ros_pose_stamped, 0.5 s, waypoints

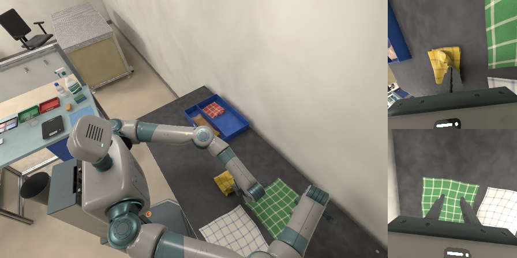R 734 -366 119, 0 0 -100, -98 -18 0, 49. L 560 -86 35, -10 54 -84, 8 -84 -54, 3. Base. Camera 320 -497 1150, 12 63 -77, 93 -35 -13
right_pose: {position: {x: 0.7341, y: -0.3657, z: 0.1195}, orientation: {x: -0.767, y: 0.641, z: -0.001, w: 0.001}}
right_gripper: {position: 0.0493}
left_pose: {position: {x: 0.5599, y: -0.0862, z: 0.0345}, orientation: {x: -0.957, y: -0.052, z: 0.035, w: 0.282}}
left_gripper: {position: 0.0030}
base: {forward: 0.0000, left: 0.0000, turn_left: 0.000}

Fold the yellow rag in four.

right_pose: {position: {x: 0.7339, y: -0.3657, z: 0.1195}, orientation: {x: -0.767, y: 0.641, z: -0.001, w: 0.001}}
left_pose: {position: {x: 0.5606, y: -0.0891, z: 0.0366}, orientation: {x: -0.962, y: -0.052, z: 0.034, w: 0.266}}
left_gripper: {position: 0.0240}
